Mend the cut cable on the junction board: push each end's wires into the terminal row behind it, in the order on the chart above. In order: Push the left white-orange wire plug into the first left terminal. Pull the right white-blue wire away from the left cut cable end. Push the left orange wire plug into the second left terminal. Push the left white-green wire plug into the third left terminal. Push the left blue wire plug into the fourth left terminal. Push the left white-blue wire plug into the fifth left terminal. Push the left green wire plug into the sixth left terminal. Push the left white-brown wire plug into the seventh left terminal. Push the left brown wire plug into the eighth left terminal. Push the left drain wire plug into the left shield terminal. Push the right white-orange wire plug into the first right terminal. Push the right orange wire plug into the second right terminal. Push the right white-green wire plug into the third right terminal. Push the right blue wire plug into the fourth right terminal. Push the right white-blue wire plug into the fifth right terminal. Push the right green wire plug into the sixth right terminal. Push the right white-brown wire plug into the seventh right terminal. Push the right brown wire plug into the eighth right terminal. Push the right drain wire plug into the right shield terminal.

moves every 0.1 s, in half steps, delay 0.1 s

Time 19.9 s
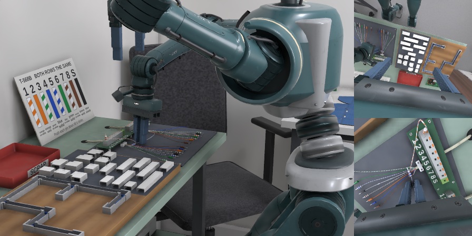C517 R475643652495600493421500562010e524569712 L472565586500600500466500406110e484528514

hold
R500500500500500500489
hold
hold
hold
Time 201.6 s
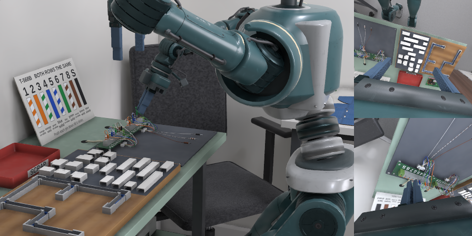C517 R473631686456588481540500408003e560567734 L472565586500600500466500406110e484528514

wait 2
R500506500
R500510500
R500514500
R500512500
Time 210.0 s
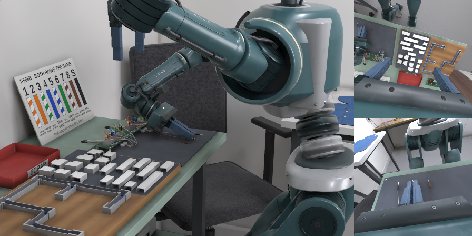C517 R514641661584548475471500404003e525581710 L472565586500600500466500406110e484528514

R485476514507488528500
R481472520506486530500
R475470526506484535500
R473472527506484535500
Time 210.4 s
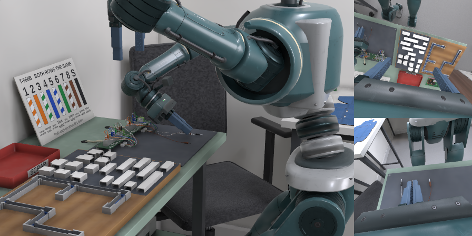C517 R511637664576563483479500402003e527575713 L472565586500600500466500406110e484528514

R471474528506484535500
R471476528506484535500
R473478527503484534500
R472480525502486535500e521466521
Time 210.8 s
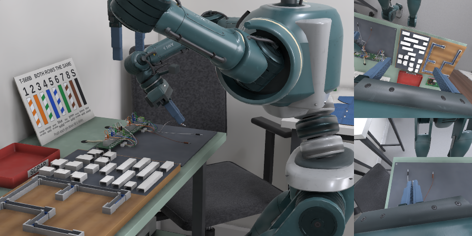C517 R505632669558581494490499400003e530567717 L472565586500600500466500406110e484528514

R469486524500486536500
R468490525500484536500
R469496522497484535500
R468496520497484535500
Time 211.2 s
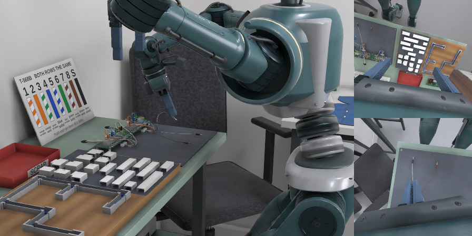C517 R499628674537593499502498400003e535561722 L472565586500600500466500406110e484528514

R466496521495484536500
R466496521496484538500
R466496521497486535500
R467496519497486535500
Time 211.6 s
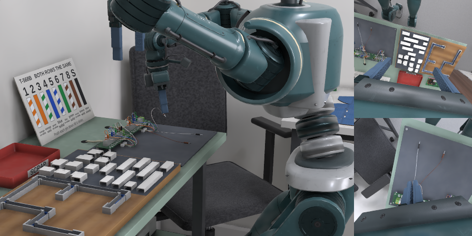C517 R492628678512599499514497401003e542560727 L472565586500600500466500406110e484528514

R465496519495486536500
R466500521495484536500
R464504522493484535500
R464508522492484533500
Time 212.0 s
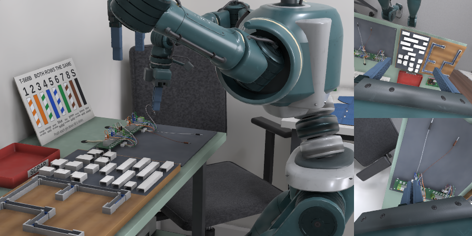C517 R485627683486599495525499403003e550562731 L472565586500600500466500406110e484528514

R462512523490486534500
R463514520489486532500
R470512517491488527500
R478508513494490521500
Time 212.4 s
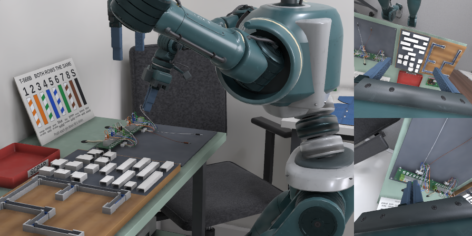C517 R477629687465592486535499406003e559566734 L472565586500600500466500406110e484528514

R487506509495494513500
R491502504
R496502502499500503500
hold
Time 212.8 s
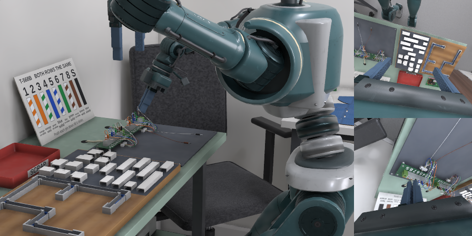C517 R474631689456588481540500408003e562568735 L472565586500600500466500406110e484528514

hold
hold
R500502500
R500506500
R500510500
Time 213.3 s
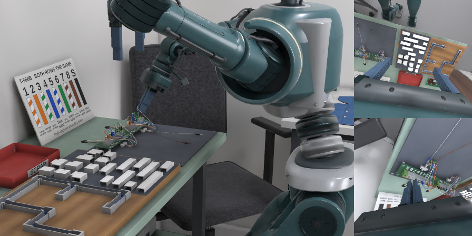C517 R473631689455587481540500408003e562568735 L472565586500600500466500406110e484528514

R503512501
R503512501
R500510500
R500508500
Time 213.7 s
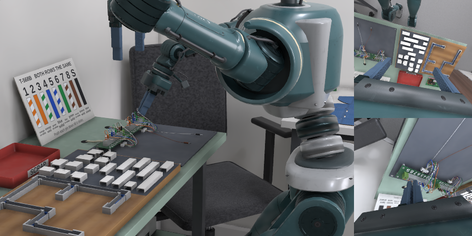C517 R474633689455587481540500408003e562569735 L472565586500600500466500406110e484528514

R500508500
Re498492501
hold
hold
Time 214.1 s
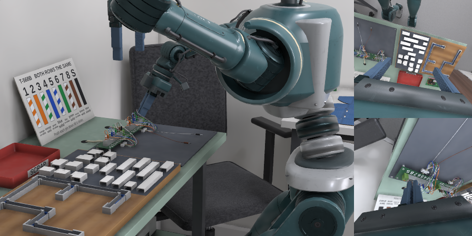C517 R474634689455587480540500408003e562568735 L472565586500600500466500406110e484528514

hold
R500506500
R500510500
R500514500
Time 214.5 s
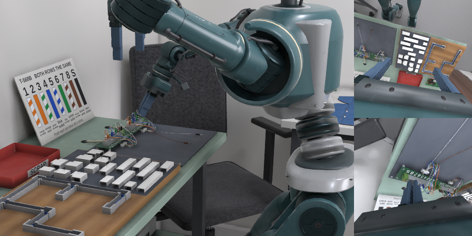C517 R474634689455587481540500408003e562568735 L472565586500600500466500406110e484528514

R500516500
hold
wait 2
R501506502
R501502502
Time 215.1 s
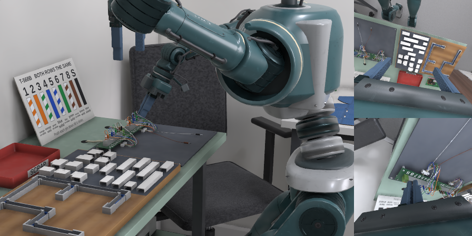C517 R473635689455587480540500408003e562569735 L473565586500600500466500406110e484528514

R500500500
R500498500
hold
R500498500500500500510
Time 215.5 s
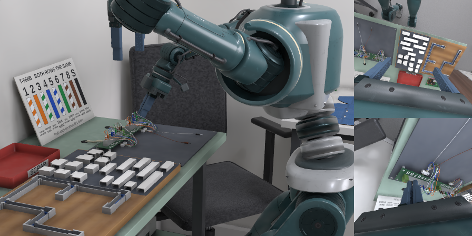C517 R473635689455587481540500408003e562568735 L472565586500600500466500406110e484528514

R500498500500500500507
hold
hold
hold
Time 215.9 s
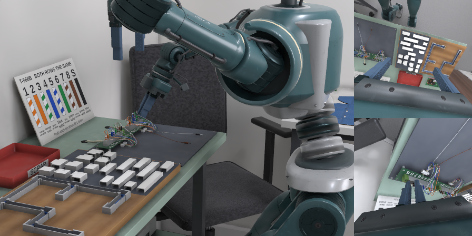C517 R474635689456587481540500408010e562568735 L472565586500600500466500406110e484528514

hold
R505490502503504492500
R510478502505508484500
R514472497508512476500
R518474491509516469500
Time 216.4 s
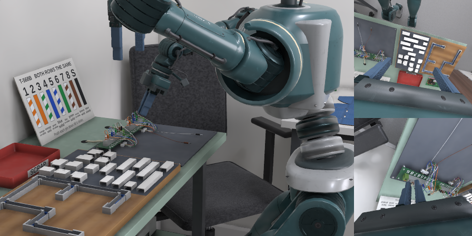C517 R475632689461591484536500407010e560567734 L472565586500600500466500406110e484528514

R521482483508518467500
R521488474508518467500
R523494471506518466500
R523494469506518466500
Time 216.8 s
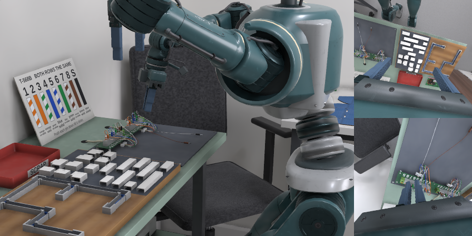C517 R479629685482598494524498403010e551563731 L472565586500600500466500406110e484528514

R521496470506518466500
R521494470506516466500
R521494470506516466500
R521496470504518467500
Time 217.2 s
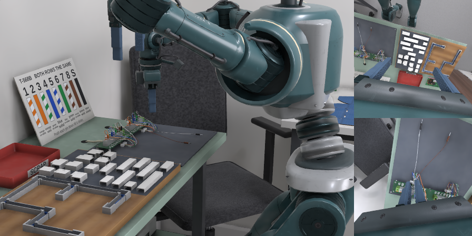C517 R484627679506600499511498401010e540561725 L472565586500600500466500406110e484528514

R520502468503518465500
R522508467500518464500
R523512469497516466500
R521514470495516467500
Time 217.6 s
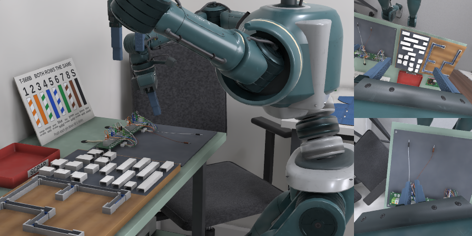C517 R488628673531595498498499400010e531561719 L472565586500600500466500406110e484528514

R519516471495516467500
R519516471497518466500
R521516470497518466500
R521516470495518467500
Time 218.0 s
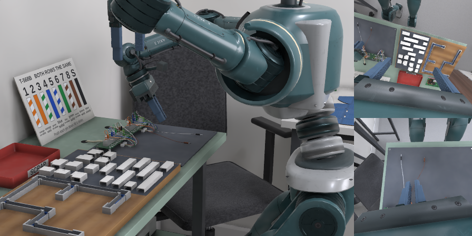C517 R492631667552585491485498401010e525566713 L472565586500600500466500406110e484528514

R518516469495516467500
R519516471495516467500
R519518471493518468500e486532476
R518518473489518470500e493530481
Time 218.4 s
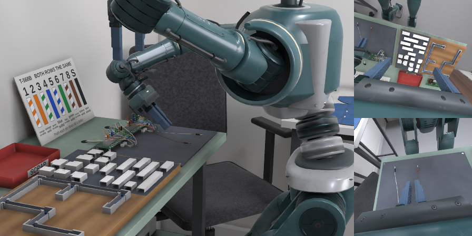C517 R496634660569570481473500404010e521573707 L472565586500600500466500406110e484528514

R514516478490514476500e494530483
R510514484493510481500
R506508490497506488500
R504504494499504494500
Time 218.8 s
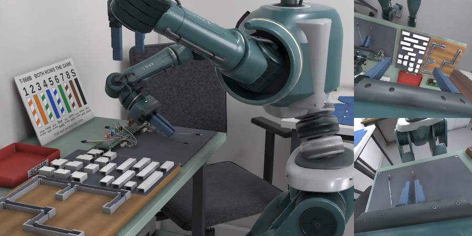C517 R499637656577556470464500407010e520579704 L472565586500600500466500406110e484528514

hold
hold
hold
R512502497499500498500
R524504490497500495500
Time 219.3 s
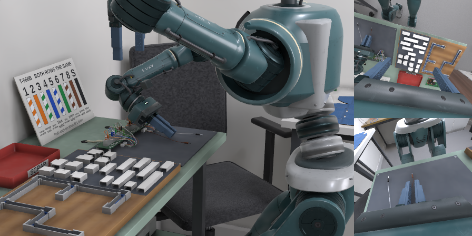C517 R499638655578554469463500407010e519580703 L472565586500600500466500406110e484528514

R536508487496500493500
R538510486496500493500
R530510488496500493500
R521512492
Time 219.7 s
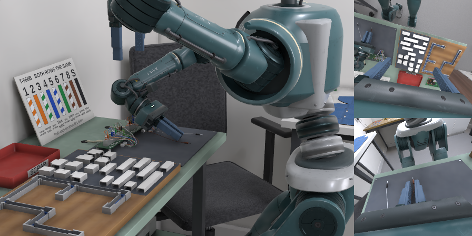C517 R506639653580551468463500407010e522582705 L472565586500600500466500406110e484528514

R509510496
R504508498
R502504499
R502504499
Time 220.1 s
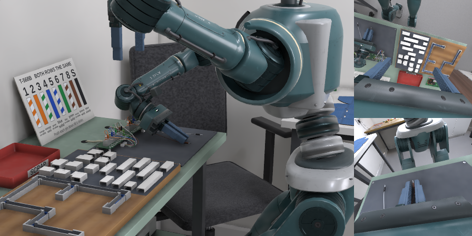C517 R509641652581549468463500407010e523584706 L472565586500600500466500406110e484528514

hold
hold
R502502499500500500489
hold
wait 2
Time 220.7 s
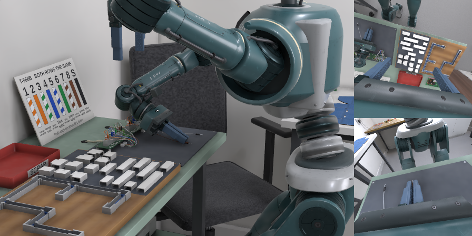C517 R509641652581549468463500407004e523584706 L472565586500600500466500406110e484528514

hold
hold
R499498503502498504500
R496492506503494512500
R492482515505490520500
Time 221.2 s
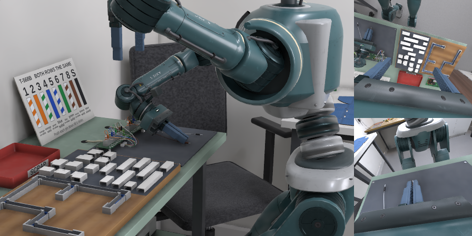C517 R509641652581550469464500407003e523584706 L472565586500600500466500406110e484528514

R488476526509486527500
R487474533508484530500
R485474538509484531500e513452527
R484474544507484532500e516450528
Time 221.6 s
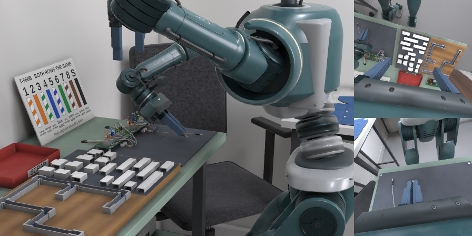C517 R506636658572566479474499404003e524577710 L472565586500600500466500406110e484528514

R482476545507484532500
R484478544507484532500
R484478544507484532500
R482482540506484530500
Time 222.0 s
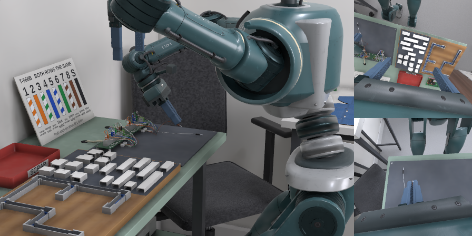C517 R503631667556582490485498401003e528568716 L472565586500600500466500406110e484528514

R478486533504484531500
R476490528501484533500
R472494525499484534500
R472496525498484532500
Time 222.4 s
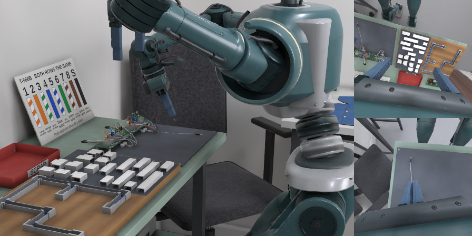C517 R498629674536593497497498400003e534563721 L472565586500600500466500406110e484528514

R471496523498484532500
R473496522499484534500
R473496522499484534500
R473496522498484532500
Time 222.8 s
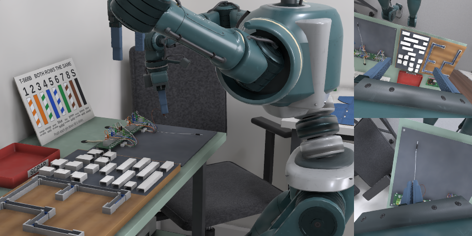C517 R492628678513599499509498400003e541561726 L472565586500600500466500406110e484528514

R470496521496484533500
R471498523496484533500
R469500524496484533500
R469502524496484533500
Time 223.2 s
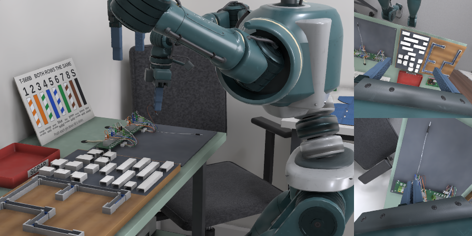C517 R486627683490599496521498402003e549562730 L472565586500600500466500406110e484528514

R468508525492484533500
R468512527491484531500
R468512529490484529500
R470510526491486527500
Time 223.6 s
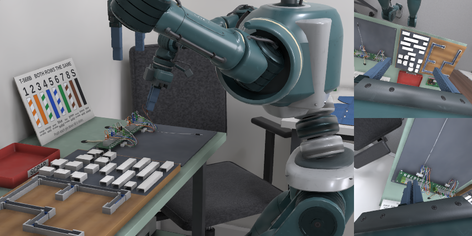C517 R479629688468594488533499406003e558565734 L472565586500600500466500406110e484528514

R477508520494490523500
R484506512495494516500
R492504506497496508500e507500501
R495502504e503496501
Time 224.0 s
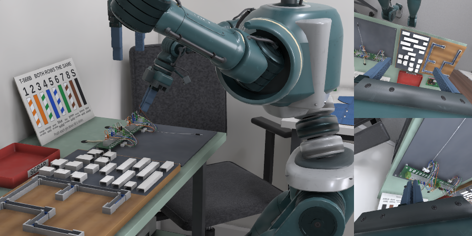C517 R475630691456588481539500408003e564568735 L472565586500600500466500406110e484528514

R499502503501500502500e500498500
Re500500500
hold
hold
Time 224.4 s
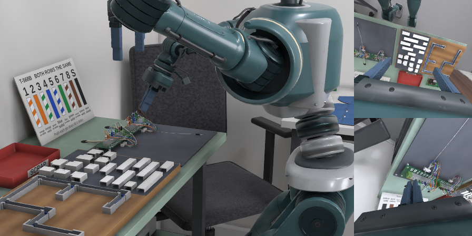C517 R475631692455587481540500408003e565567735 L472565586500600500466500406110e484528514

hold
R499504498
R499506498
R500510500
R500512500
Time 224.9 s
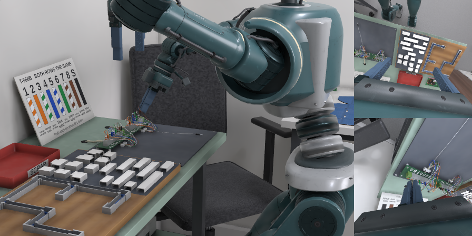C517 R475631692455587481540500408003e564568735 L472565586500600500466500406110e484528514

R502512499
R502510499
R500508500
R500506500
